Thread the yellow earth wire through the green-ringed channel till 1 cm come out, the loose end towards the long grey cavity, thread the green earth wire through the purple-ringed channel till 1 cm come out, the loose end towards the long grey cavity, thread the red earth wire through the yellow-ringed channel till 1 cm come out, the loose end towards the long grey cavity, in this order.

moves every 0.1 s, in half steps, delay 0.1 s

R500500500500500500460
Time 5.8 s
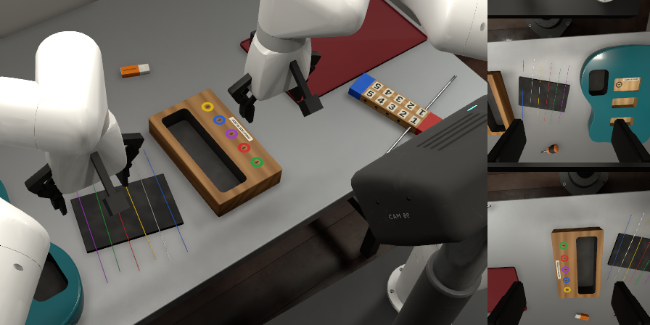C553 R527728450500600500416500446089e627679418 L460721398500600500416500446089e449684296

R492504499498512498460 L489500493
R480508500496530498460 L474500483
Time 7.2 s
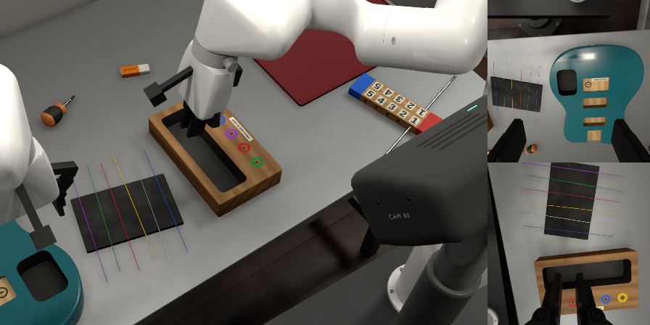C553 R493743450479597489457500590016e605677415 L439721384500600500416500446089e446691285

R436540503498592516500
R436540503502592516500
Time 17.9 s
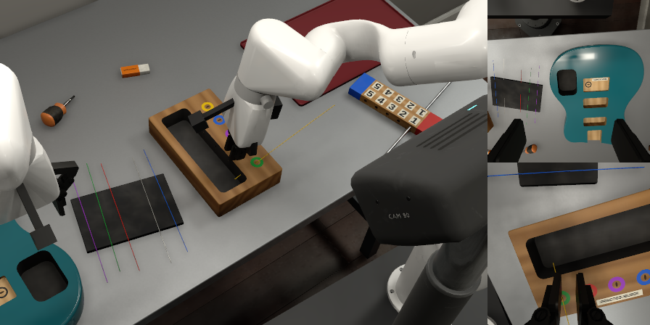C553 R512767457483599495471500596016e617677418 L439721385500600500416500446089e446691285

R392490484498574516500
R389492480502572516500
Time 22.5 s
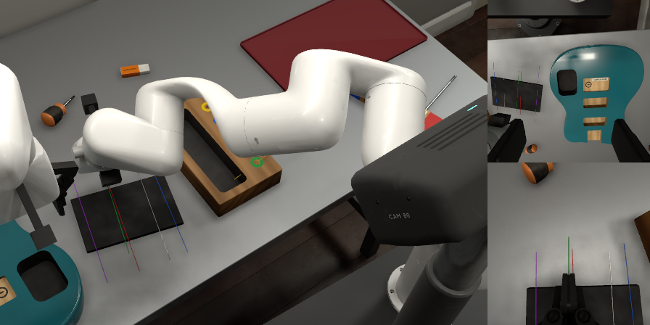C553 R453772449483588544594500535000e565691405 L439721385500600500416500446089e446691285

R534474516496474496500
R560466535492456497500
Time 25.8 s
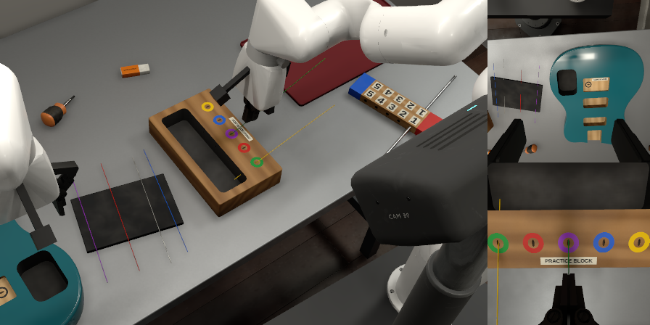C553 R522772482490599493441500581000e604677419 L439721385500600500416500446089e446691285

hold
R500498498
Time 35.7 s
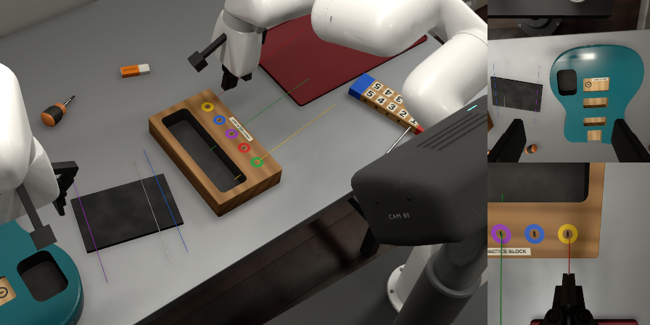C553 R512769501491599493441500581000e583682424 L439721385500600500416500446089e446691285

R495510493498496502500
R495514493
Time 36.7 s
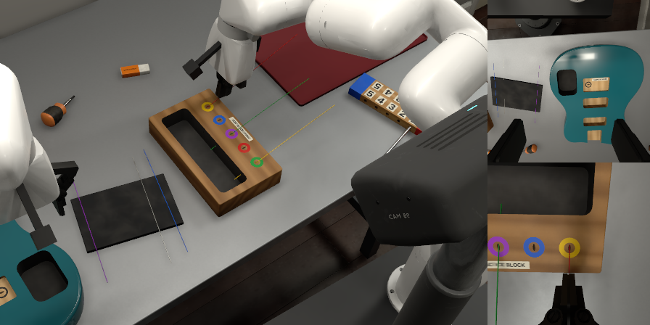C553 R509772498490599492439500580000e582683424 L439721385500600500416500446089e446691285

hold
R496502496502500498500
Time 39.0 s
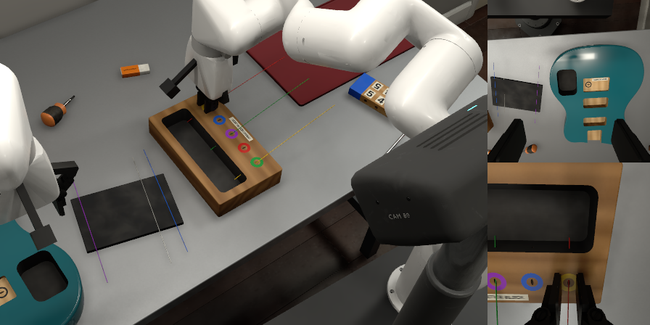C553 R501775492499600499439500580016e576685422 L439721385500600500416500446089e446691285

R498430500500500502540
R500418498500500500540
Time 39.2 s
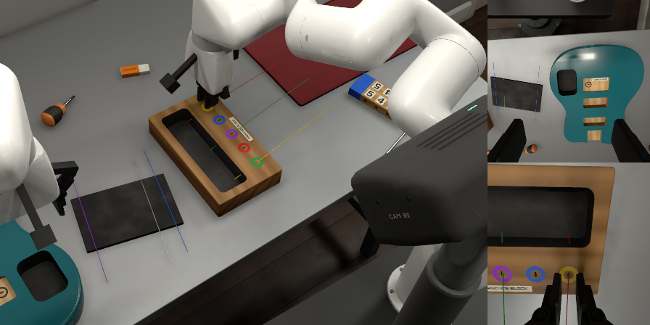C553 R501770492498600499439500580018e577684422 L439721384500600500416500446089e446691285

R500410502500500500540
R500410500500500498540
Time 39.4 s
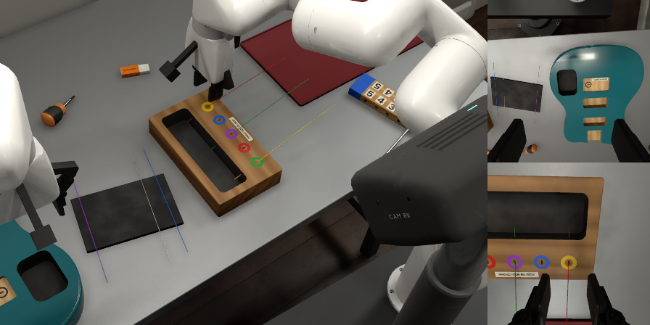C553 R501762492498600499439499580051e579683421 L439721385500600500416500446089e446691285

R500416500500500498529
R500426498
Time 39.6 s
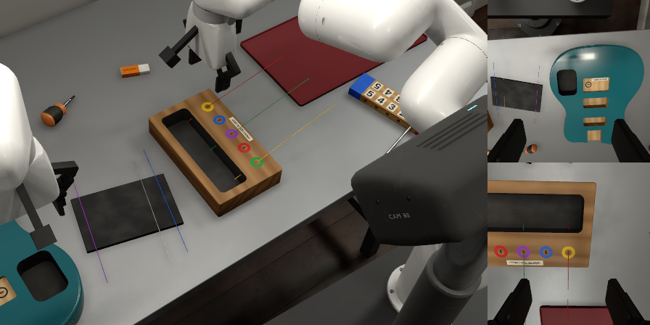C553 R501753492498600499439499580086e581683421 L439721385500600500416500446089e446691285

R502450500
R500468502
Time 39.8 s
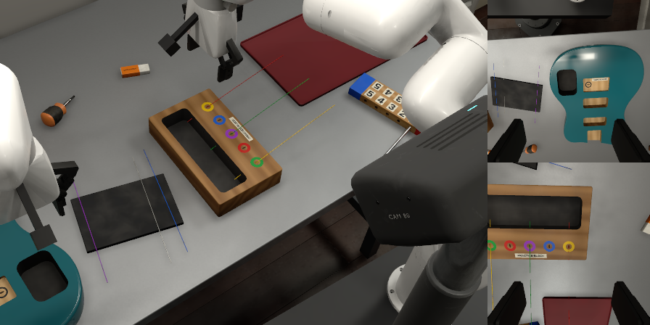C553 R501746492498600500439499580089e582682421 L439721385500600500416500446089e446691285

R500486500
hold
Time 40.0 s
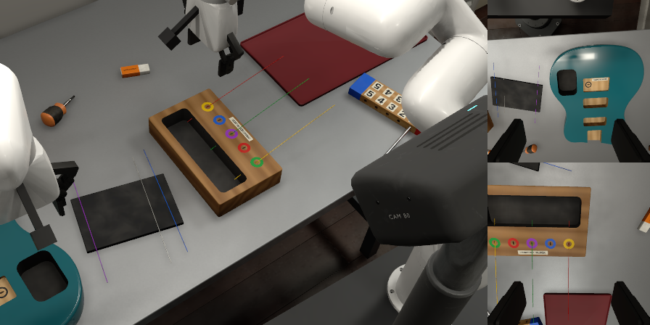C553 R501743492499600500439499579089e582682421 L439721385500600500416500446089e446691285

hold
hold
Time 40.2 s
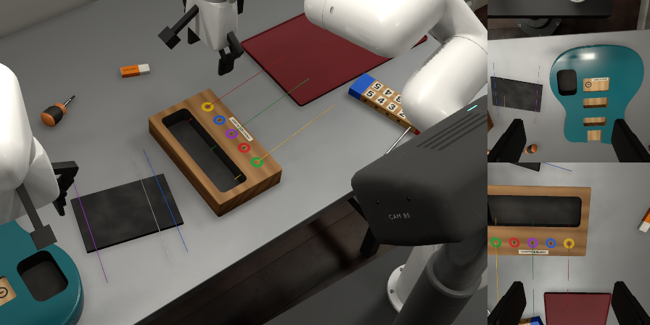C553 R501743492499600499439500579089e582683422 L439721385500600500416500446089e446691285

hold
hold
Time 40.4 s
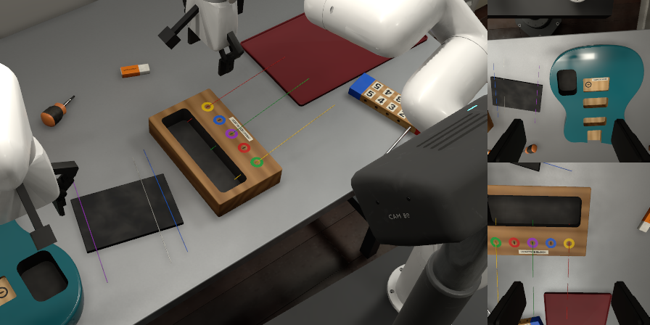C553 R501743492499600499439500579089e582683422 L439721385500600500416500446089e446691285

hold
hold
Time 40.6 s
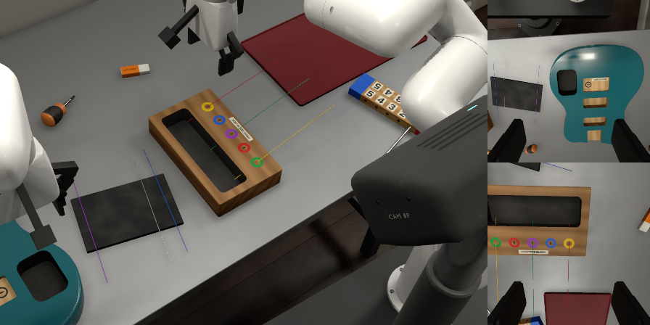C553 R501743492499600499439500579089e582683422 L439721385500600500416500446089e446691285

hold
hold
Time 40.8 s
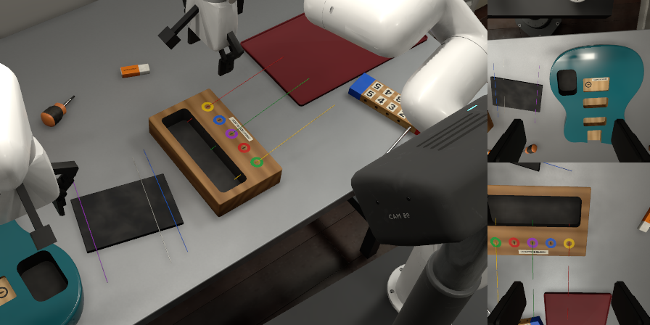C553 R501743492499600499439500579089e581683422 L439721385500600500416500446089e446691285

hold
hold
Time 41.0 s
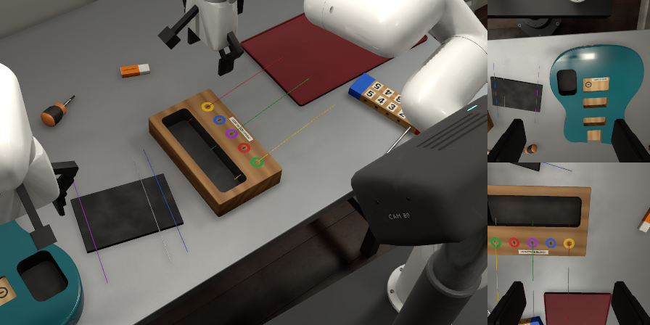C553 R501743492499600499439500579089e581683422 L439721385500600500416500446089e446691285

hold
hold
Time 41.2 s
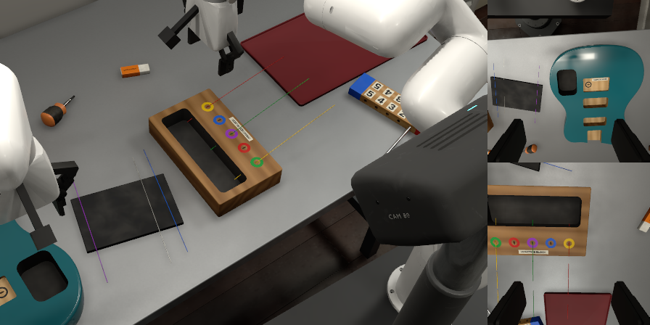C553 R501743492499600499439500579089e581683422 L439721385500600500416500446089e446691285

hold
hold
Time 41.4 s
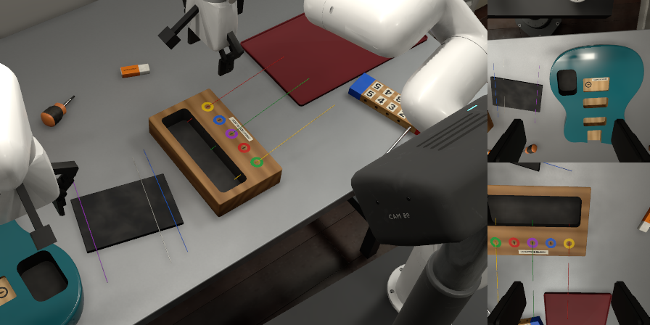C553 R501743492499600499439500579089e581683422 L439721385500600500416500446089e446691285

done
